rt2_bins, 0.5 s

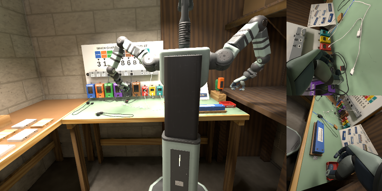R 333 -378 174, 0 0 -100, 42 91 0, 14, tips 14 21 90, 14 58 91, 5 37 62, -9 33 55. L 286 533 147, 23 29 -93, -80 61 -1, 17, tips 14 -19 91, 14 -59 91, 5 -36 62, -8 -34 55. Base. Camera -885 -40 447, 92 31 -25, 30 -95 -5

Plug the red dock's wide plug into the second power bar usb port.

0 128 128 128 128 128 128 210 128 128 128 128 128 128 128 128 128 128 128 128 140 157 60 120 135 155 202 128 128 128 128 128 128 128 128 128 128 128 128 128 128 128
